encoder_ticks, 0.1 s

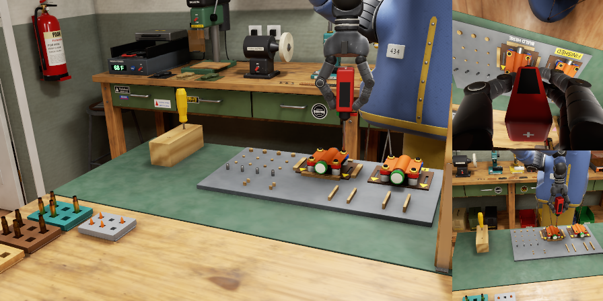R joints 131 21 -105 134 -62 20 83, 510 31 187, 12 8 -99, -53 85 1, 36, tips 0 -29 177, 15 29 178, -15 30 178. Torso joints 634. Camera 1516 794 515, -59 -74 -34, -77 64 -6
3542,2289,853,3573,1347,2272,2992,36,0,-29,177,15,29,178,-15,30,178,634

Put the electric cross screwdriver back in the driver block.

3542,2295,853,3573,1350,2276,2951,21,0,-7,168,15,11,173,-15,13,173,634
